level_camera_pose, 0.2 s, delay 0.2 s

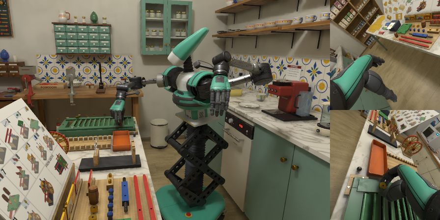R -260 438 1349, 3 100 -2, -20 -1 -98, 14, tips 15 32 124, 24 63 125, 6 59 125, -10 43 56, -22 42 51. L 203 236 924, -1 100 0, 20 1 98, 96, tips 15 12 123, 21 -106 124, 4 -106 125, -13 -107 122, -28 -104 102. Base. Camera 1366, 0 25 97, 100 -2 0
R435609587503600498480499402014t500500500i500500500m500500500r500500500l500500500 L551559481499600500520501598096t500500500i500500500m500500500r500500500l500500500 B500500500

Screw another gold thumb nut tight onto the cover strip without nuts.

R435610587503600497451499413000t502516495i498491497m500493497 L550559481
